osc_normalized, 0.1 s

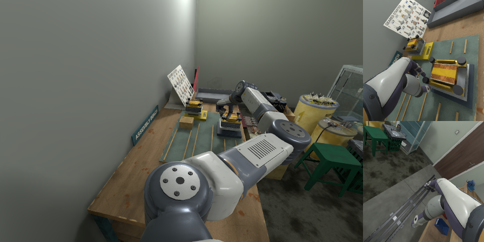R 625 1 273, 0 0 -100, 100 0 0, 96, tips 15 -12 123, 21 106 124, 4 106 125, -13 107 122, -28 104 102. L 392 798 132, -2 3 -100, 40 -92 -3, 15, tips 16 -25 125, 16 -68 126, 7 -44 73, -10 -40 63, -21 -39 58. Base. Head 83 31. Camera 61 89 555, 10 85 -52, 99 -12 0

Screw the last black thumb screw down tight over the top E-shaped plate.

[0.000, 0.000, 0.000, 0.000, 0.000, 0.000, -1.00, 0.000, 0.000, 0.000, 0.000, 0.000, 0.000, 0.000, 0.000, 0.000, 0.000, 0.000, 0.000, 0.000, 0.000, 0.000, -0.004, -0.002, -0.001, 0.010, 0.001, 0.044, 0.71, 0.000, 0.000, 0.000, 0.000, 0.000, 0.000, 0.000, 0.000, 0.000, 0.000, 0.000, 0.000, -0.003, -0.004, 0.008, 0.000, 0.000, 0.000, 0.000, 0.000]
